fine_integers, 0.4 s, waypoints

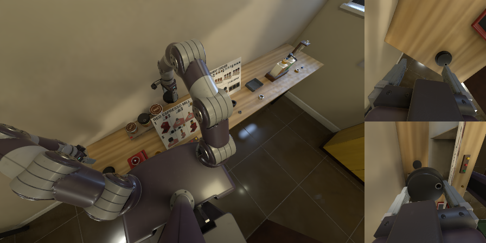R 505 -162 300, -2 -1 -100, -94 -34 2, 86. L 372 451 164, 1 0 -100, -83 -55 -1, 94. Base. Camera 1 -24 933, 42 -19 -89, -40 -91 0
50535,-16150,30020,25547,-17930,-85,8643,37154,45093,16444,-27657,14860,-136,9400,0,0,0

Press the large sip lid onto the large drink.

53204,-6733,20967,21880,-22474,121,8274,37158,45130,16417,-27661,14862,-145,9400,-2,15,-1
